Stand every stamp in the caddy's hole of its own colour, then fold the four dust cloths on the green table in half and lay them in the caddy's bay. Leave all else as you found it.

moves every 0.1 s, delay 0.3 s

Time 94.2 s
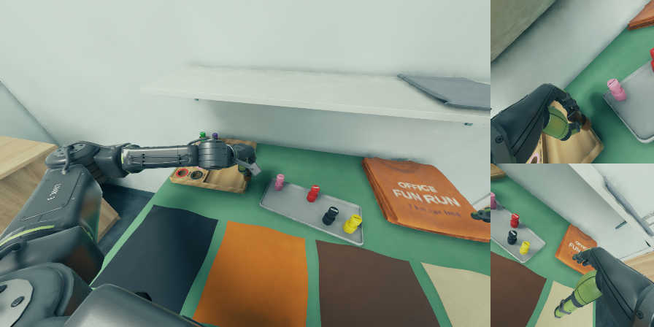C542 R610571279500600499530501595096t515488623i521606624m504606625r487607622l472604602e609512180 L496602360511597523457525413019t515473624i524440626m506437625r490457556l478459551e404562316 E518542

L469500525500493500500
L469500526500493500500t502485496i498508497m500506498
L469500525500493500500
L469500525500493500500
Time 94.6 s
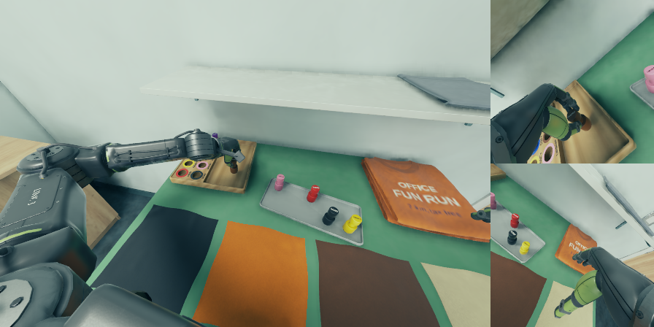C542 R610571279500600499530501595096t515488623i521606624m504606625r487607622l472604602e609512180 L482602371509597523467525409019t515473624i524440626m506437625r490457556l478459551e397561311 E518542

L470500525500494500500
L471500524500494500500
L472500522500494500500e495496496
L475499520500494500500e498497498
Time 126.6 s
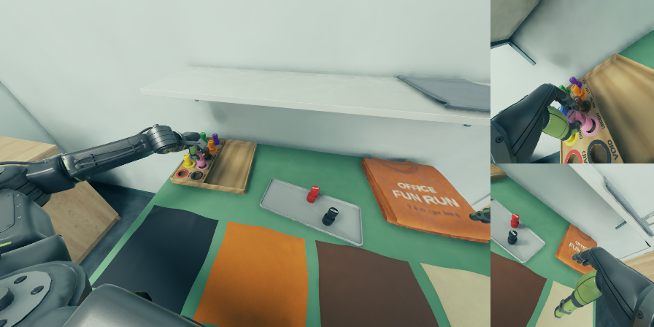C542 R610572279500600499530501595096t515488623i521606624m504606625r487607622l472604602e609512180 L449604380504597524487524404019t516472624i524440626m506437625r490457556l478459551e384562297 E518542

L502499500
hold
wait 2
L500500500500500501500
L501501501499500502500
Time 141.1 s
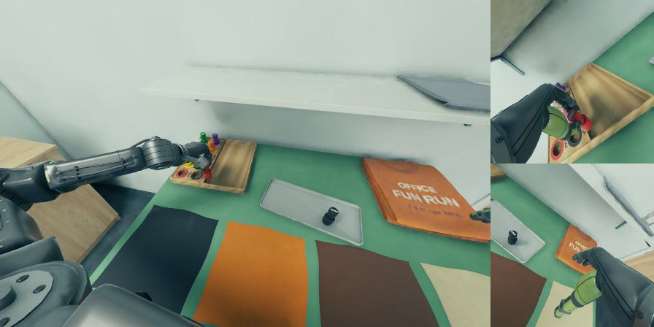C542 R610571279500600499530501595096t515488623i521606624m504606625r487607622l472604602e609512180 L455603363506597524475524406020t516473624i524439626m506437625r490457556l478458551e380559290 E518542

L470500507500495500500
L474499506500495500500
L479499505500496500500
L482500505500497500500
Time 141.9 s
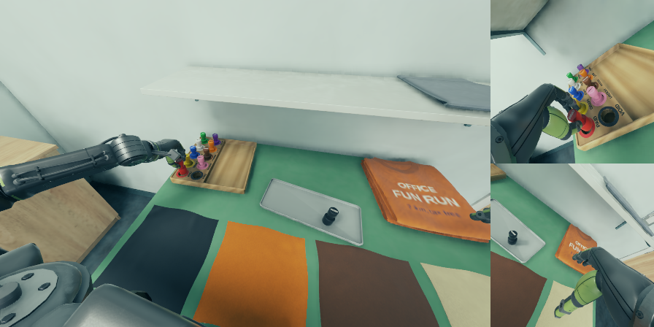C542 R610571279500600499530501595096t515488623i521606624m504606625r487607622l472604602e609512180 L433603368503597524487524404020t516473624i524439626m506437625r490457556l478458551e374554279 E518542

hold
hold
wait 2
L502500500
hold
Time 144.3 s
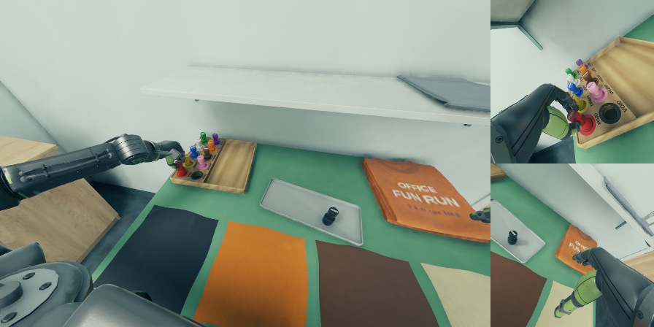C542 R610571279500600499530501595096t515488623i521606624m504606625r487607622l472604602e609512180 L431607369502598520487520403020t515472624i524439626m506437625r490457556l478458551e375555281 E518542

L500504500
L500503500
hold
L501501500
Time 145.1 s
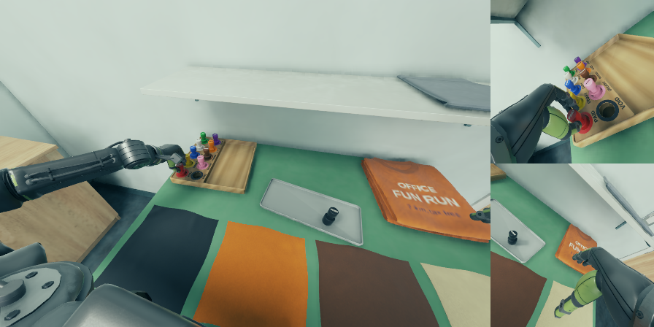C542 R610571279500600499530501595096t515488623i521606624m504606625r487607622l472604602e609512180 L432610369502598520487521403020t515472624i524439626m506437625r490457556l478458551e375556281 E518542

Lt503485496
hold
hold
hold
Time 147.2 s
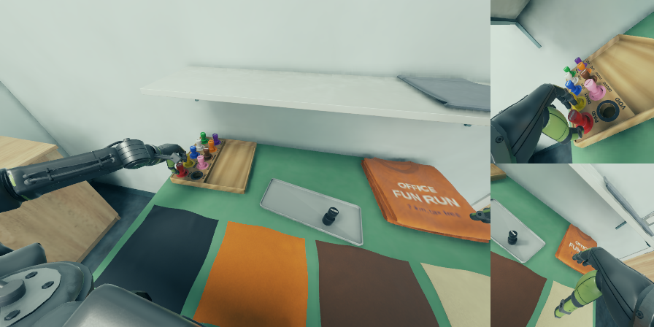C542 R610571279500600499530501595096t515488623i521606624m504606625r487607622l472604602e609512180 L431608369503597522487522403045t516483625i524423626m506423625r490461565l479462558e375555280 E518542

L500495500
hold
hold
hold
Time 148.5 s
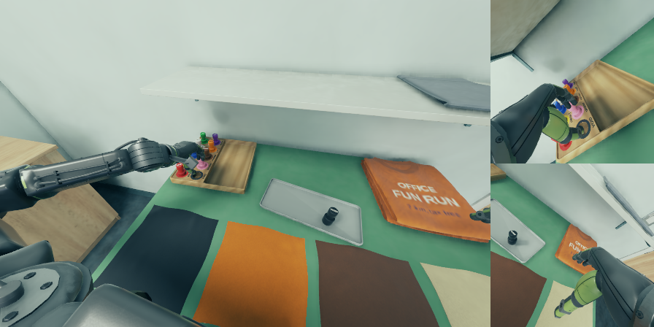C542 R610571279500600499530501595096t515488623i521606624m504606625r487607622l472604602e609512180 L457601360508596527474528408045t516483625i524423626m506423625r490460566l478461559e379559288 E518542

L540496485500507500500
L540496485500507500500
L540496485500507500500
L540496485500507500500
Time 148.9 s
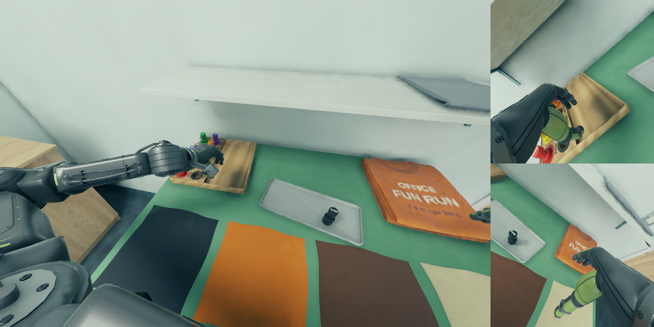C542 R610571279500600499530501595096t515488623i521606624m504606625r487607622l472604602e609512180 L474599353510596526464528411045t516483625i524423626m506423625r490460566l478461559e386564299 E518542

L540497484499507500500
L540499484499507500500e532508524
L540499485500507500500e535505523
L540499485500507500500
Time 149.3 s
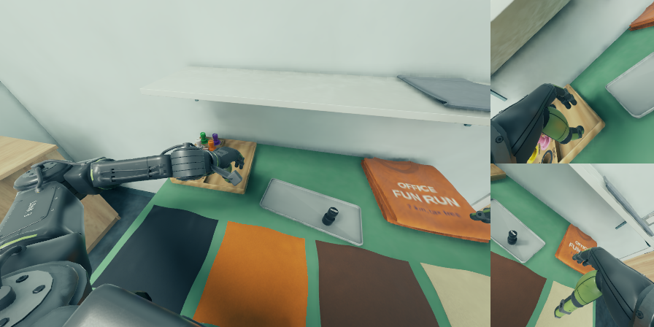C542 R610571279500600499530501595096t515488623i521606624m504606625r487607622l472604602e609512180 L492598346513596524455527415045t516483625i524423626m506423625r490460566l478461559e399569311 E518542

L540499485500508500500
L540499484500508501500
L539499484499507501500
L539499485499507500500e538501512
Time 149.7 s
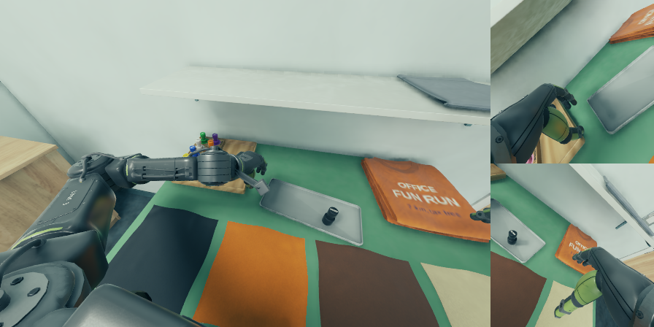C542 R609571279500600499530501595096t515488623i521606624m504606625r487607622l472604602e609512180 L508598341515596523447527420045t516483625i524423626m506423625r490460566l478461559e410571318 E518542

L539499485500507500500
L539499484500507500500
L539499484500507500500
L539499485500507500500
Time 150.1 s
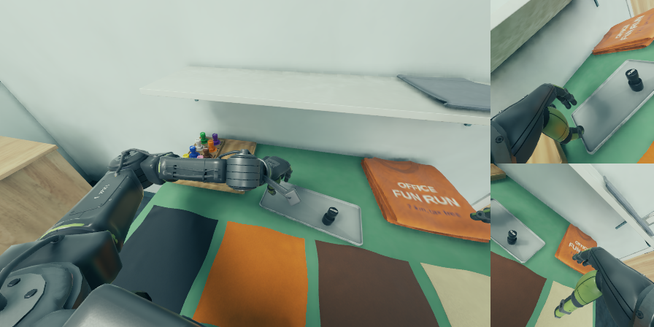C542 R610572279500600499530501595096t515488623i521606624m504606625r487607622l472604602e609512180 L528598333516597520437525427045t516483625i524423626m506423625r490460566l478461559e431573326 E518542

L539499485500507499500e537498501
L538499485499507499500
L537499485499507500500
L534500486500506500500
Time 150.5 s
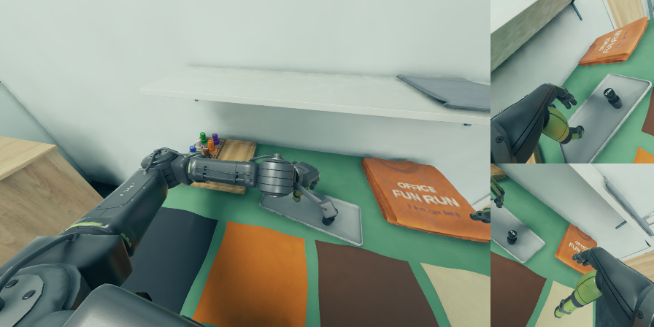C542 R609572279500600499530501595096t515488623i521606624m504606625r487607622l472604602e608512180 L546598327518597518430525434045t516483625i524423626m506423625r490460566l478461559e448573327 E518542

L529501488500505500500
L521507491500504499500
L512512495500503499500
L505516498e502507498
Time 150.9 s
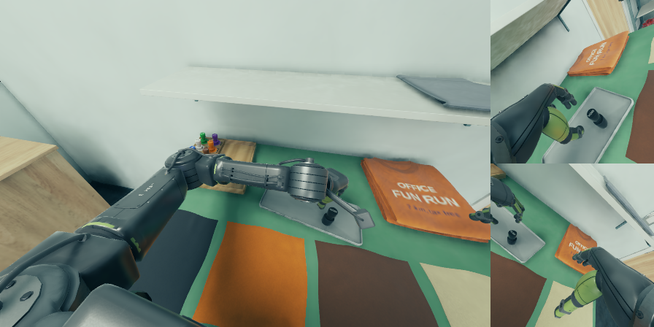C542 R609572279500600499530501595096t515488623i521606624m504606625r487607622l472604602e608512180 L561599321518597515424524440045t516483625i524423626m506423625r490460566l478461559e462573326 E518542

L501518499
L499517499
L499514500
L499510500
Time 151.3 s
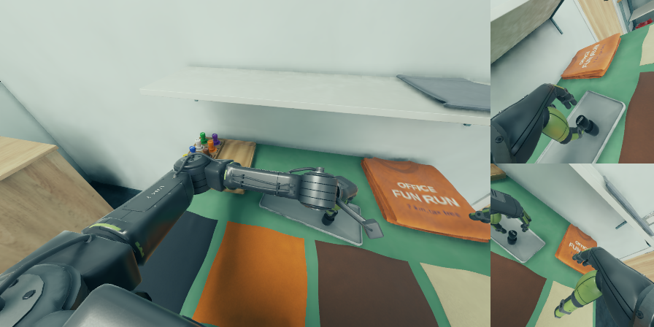C542 R609572279500600499530501595096t515488623i521606624m504606625r487607622l472604602e608512180 L565605320519597514422524442045t516483625i524423626m506423625r490460566l478461559e464576324 E518542

L499506500
L498503500
hold
hold
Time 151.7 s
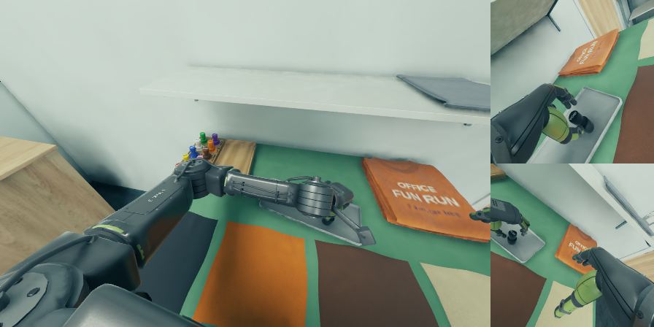C542 R609572279500600499530501595096t515488623i521606624m504606625r487607622l472604602e608512180 L565610320519597514422524442045t516483625i524423626m506423625r490460566l478461559e464579324 E518542

Lt499495500i499506500m500505500
hold
Lt500495500i500507500m500505500
Lt500495500i500506500m500505500
Lt500496500i500507500m500505500
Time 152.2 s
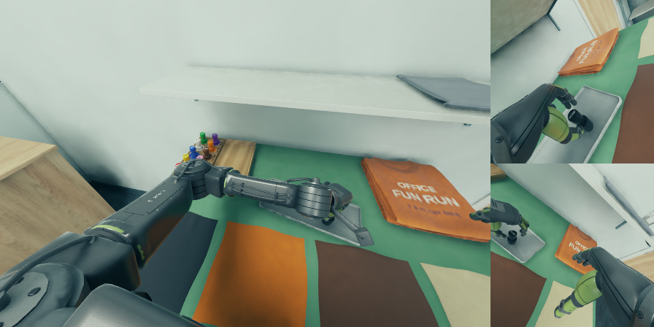C542 R609572279500600499530501595096t515488623i521606624m504606625r487607622l472604602e608512180 L565611320519597514422524442039t515480625i524427626m506426625r490460566l478461559e464580324 E518542

Lt500495500i500507500m500505500
Lt500495500i500507500m500505500
Lt500500499i500502499m500505500
Lm500505500
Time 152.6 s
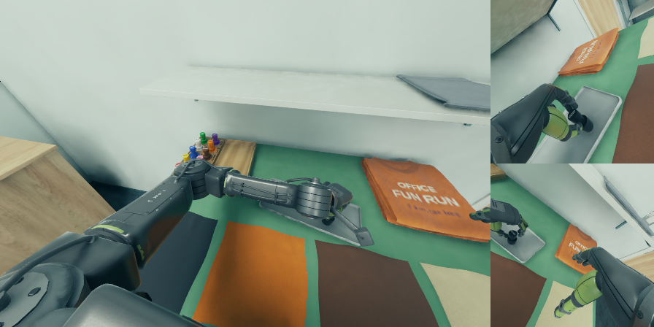C542 R609572279500600499530501595096t515488623i521606624m504606625r487607622l472604602e608512180 L565611320519597514422524442027t515475625i524435626m506432625r490460566l478461559e464580324 E518542

Lm500505500
Lt501494499i500504499m500500499
Lt501487498i499506499m500502498r500500498l500500498
Lt501486498i499506499r500500497l501500497
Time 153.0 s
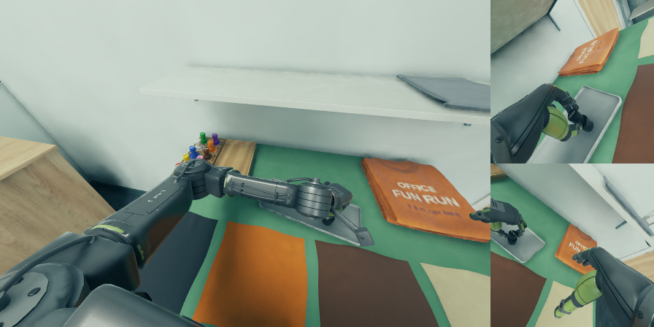C542 R609572279500600499530501595096t515488623i521606624m504606625r487607622l472604602e608512180 L565611320519597514422524442024t515476624i524438625m506438626r490460566l478461559e464580324 E518542

Lt501489498m500504499r500500497
Li499507498r500500497l501499497
Lr500500497
Lm500504498r500500497l500500498
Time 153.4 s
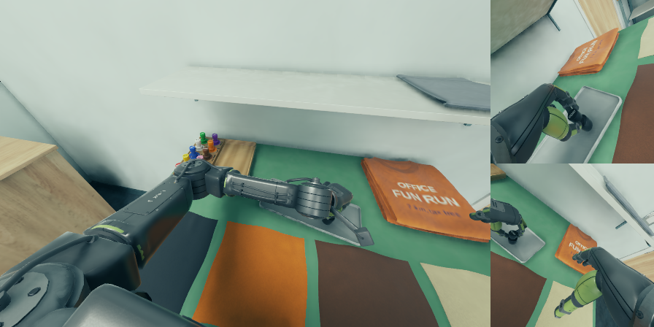C542 R609572279500600499530501595096t515488623i521606624m504606625r487607622l472604602e608512180 L565611320519597514422524442021t515473624i524438626m506437625r490460563l479461557e464580324 E518542

Lr500500497l500500498
hold
Lr500499498l500499498
L498499500
hold
Lt501489498i498508498r499499498l500499499
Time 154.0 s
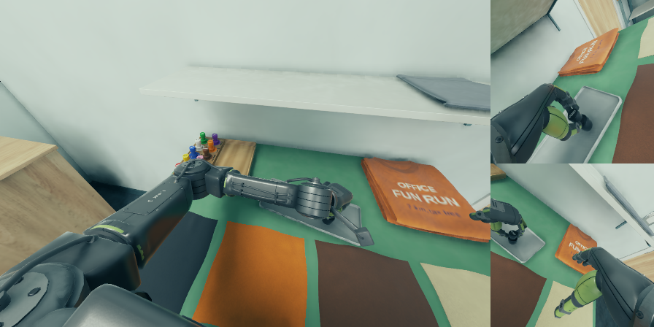C542 R609572279500600499530501595096t515488623i521606624m504606625r487607622l472604602e608512180 L565611320519597514422524442021t515473624i524438626m506437625r490460558l479460553e464580324 E518542

hold
Lt501488497r500499499
L499497499r500498499
L499492499
L498487500
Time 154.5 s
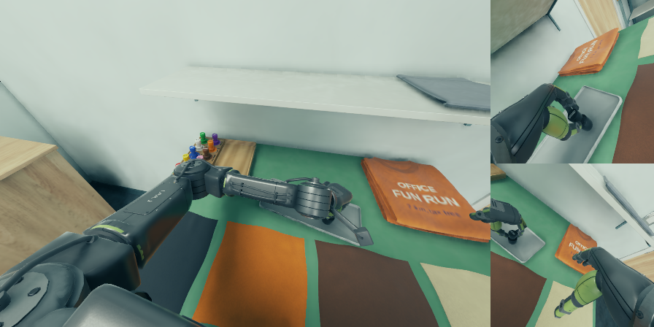C542 R609572279500600499530501595096t515488623i521606624m504606625r487607622l472604602e608512180 L564611320519597514422524442021t514474625i524439626m506438625r490458556l478458551e463580324 E518542

L496484501500499500500
L490484503500498500500
L482486506500497500500
L474490510500495500500e482493505
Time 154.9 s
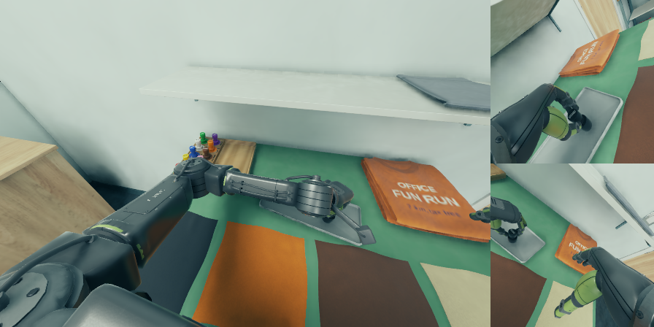C542 R609572279500600499530501595096t515488623i521606624m504606625r487607622l472604602e608512180 L564607320519597514422524442021t514473624i524439626m506438625r490457556l478458551e463578324 E518542

L468494513500493500500e475495505
L465497514500493500500e470498504
L463498514500493500500
L463499514500493500500
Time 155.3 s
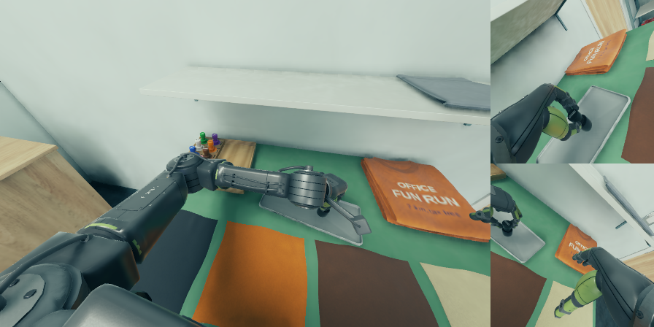C542 R609572279500600499530501595096t515488623i521606624m504606625r487607622l472604602e608512180 L557602322519597515425524438021t514473624i524439626m506438625r490457556l478458551e458576326 E518542

L464499514500493500500
L464500513500493501500
L464500514500493501500e469497497
L464500514500493500500e468497495
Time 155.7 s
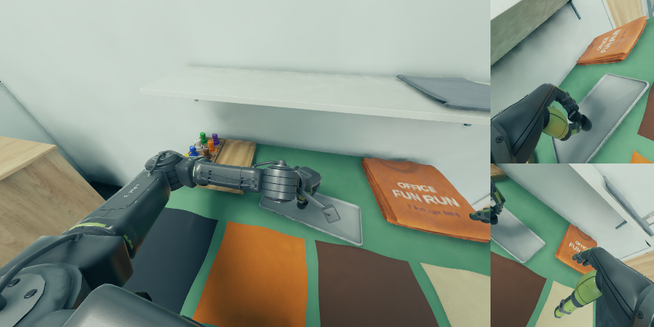C542 R609572279500600499530501595096t515488623i521606624m504606625r487607622l472604602e609512180 L540602329517597518433525430021t514473624i524439626m506438625r490457556l478458551e441576326 E518542

L463500514500493500500e467497493
L463500514500493500500t503488497i499508497m500503499e466495492
L464500514499493500500
L464500514500493500500
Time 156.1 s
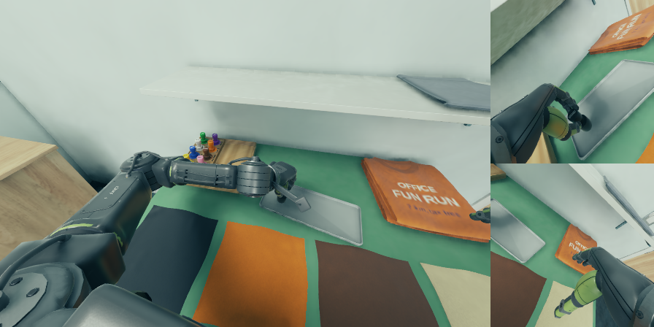C542 R609572279500600499530501595096t515488623i521606624m504606625r487607622l472604602e609512180 L524602335515597520441525423020t514473624i524439626m506438625r490457556l478458551e427575324 E518542

L464500514500493500500
L464500514500493500500t502490498i499507498
L463500515500493501500
L463500515500493501500
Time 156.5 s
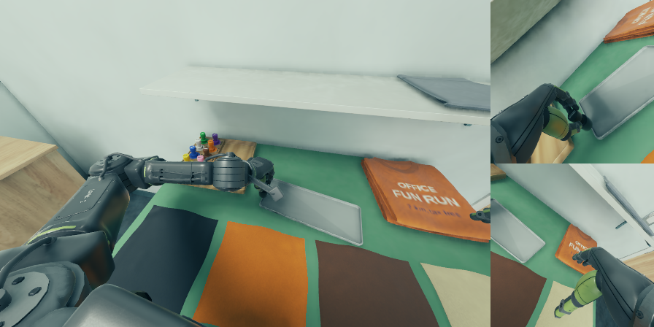C542 R610572279500600499530501595096t515488623i521606624m504606625r487607622l472604602e609512180 L509602341513597521450525417020t515473624i524439625m506438625r490457556l478458551e412573319 E518542

L464500514500493500500
L465500514500493500500e473489482
L464500514500493500500
L464500515500493500500
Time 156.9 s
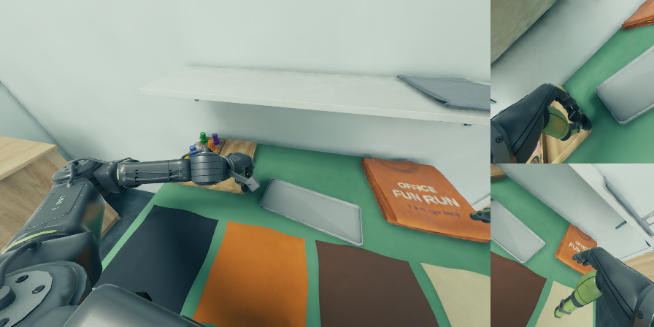C542 R610571279500600499530501595096t515488623i521606624m504606625r487607622l472604602e609512180 L495603347510597522457524413021t515474625i524439625m506438625r490457556l478458551e403571313 E518542

L464500514500493500500m500502500
L464500514500493500500
L464500514500493500500
L465500515500493500500
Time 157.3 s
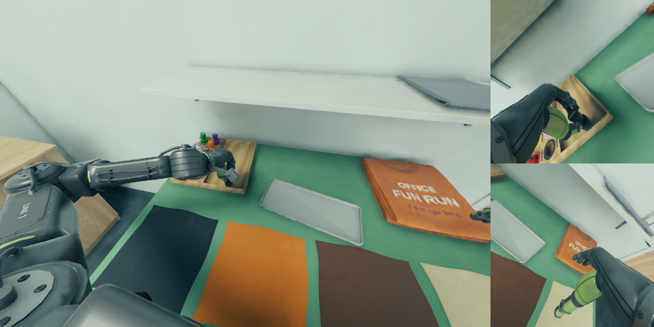C542 R610572279500600499530501595096t515488623i521606624m504606625r487607622l472604602e609512180 L477603354508597523468524408021t515474625i524439625m506438625r490457556l478458551e389566302 E518542

L467500514500493500500
L470500512500494500500
L474500511500495500500
L478500509500495500500
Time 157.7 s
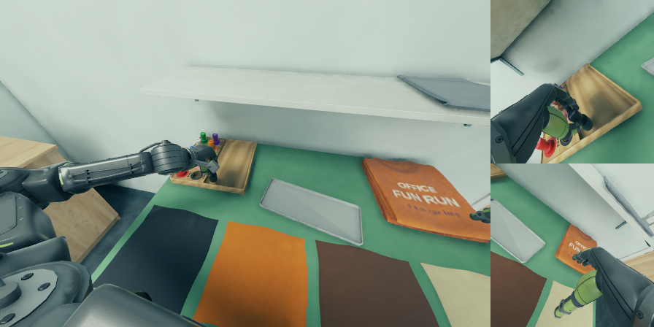C542 R610571279500600499530501595096t515488623i521606624m504606625r487607622l472604602e609512180 L464603359506597524477524406021t515474625i524439625m507437625r490457556l478458551e383563296 E518542

L481499508500496500500
L486499506500497500500
L490499504
L494500502500499500500
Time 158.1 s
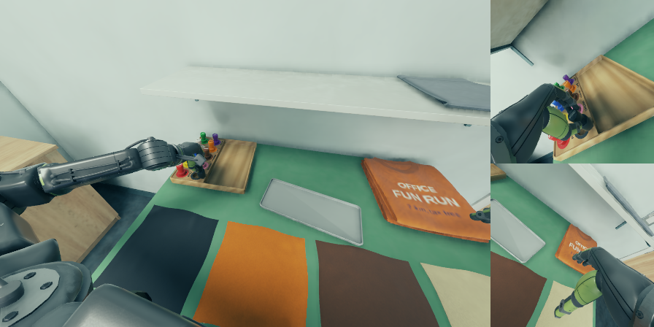C542 R610571279500600499530501595096t515488623i521606624m504606625r487607622l472604602e609512180 L451603364504597524485524404021t515474625i524439625m507437625r490457556l478458551e379560289 E518542

L497500501
hold
hold
hold
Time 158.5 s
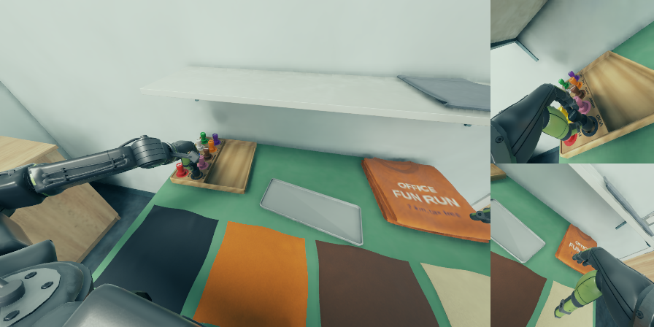C542 R610571279500600499530501595096t515488623i521606624m504606625r487607622l472604602e609512180 L447603365503597524488524404021t515474625i524439625m507437625r490457556l478458551e378559288 E518542

hold
L501499500
L502500500
hold
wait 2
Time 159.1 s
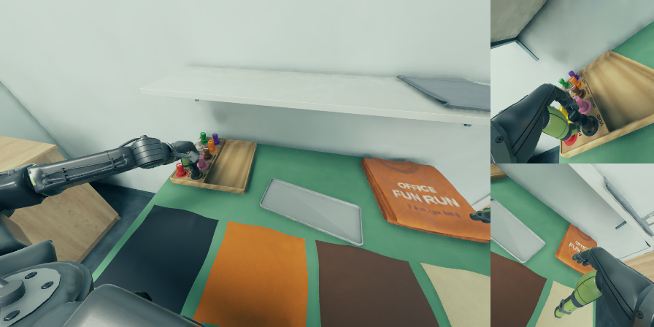C542 R610571279500600499530501595096t515488623i521606624m504606625r487607622l472604602e609512180 L447603366503597524488524404021t515474625i524439625m507437625r490457556l478458551e378559288 E518542

L500499501
L500499501499500501500
L501500501498500502500
L501500501498500502500
L501500502
hold
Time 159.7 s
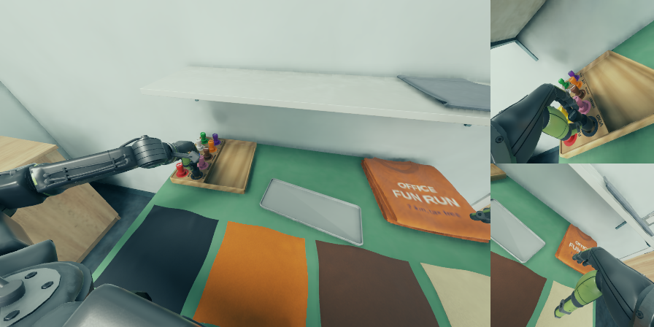C542 R610571279500600499530501595096t515488623i521606624m504606625r487607622l472604602e609512180 L447604366502597523487523404021t515474625i524439625m507437625r490457556l478458551e379560289 E518542

L500501500
L500502500
L500502500
L500503500
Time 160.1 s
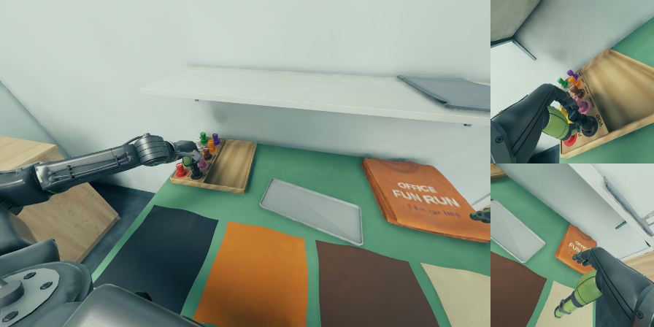C542 R610571279500600499530501595096t515488623i521606624m504606625r487607622l472604602e609512180 L447604366501598522487522403021t515474625i524439625m507437625r490457556l478458551e379560289 E518542

L500504500
L500504500
L500505500
L500505500
